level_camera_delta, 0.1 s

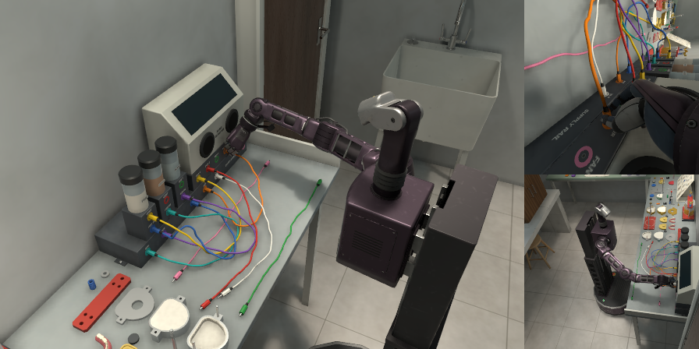R -109 903 1281, -48 78 40, -34 26 -91, 1, tips 15 31 103, 14 50 106, 6 38 52, -9 36 47, -18 35 42. Base. Camera 1012, 0 62 79, 100 0 0

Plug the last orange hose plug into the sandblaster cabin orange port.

R499500500500501501499t499503499i501496499m500500500r500500500l501499501 B500500500
